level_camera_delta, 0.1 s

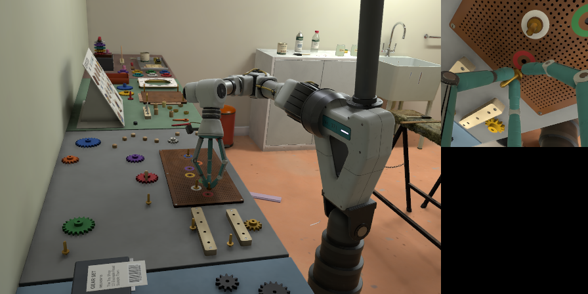R -2 578 1126, 2 93 -38, 86 17 47, 11, tips 0 -7 199, 15 8 200, -10 6 200. Base. Camera 625, 2 37 93, 100 -6 0

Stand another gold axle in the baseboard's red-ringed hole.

R500507500491501501489t500503499i500500500m504495498 B500500500
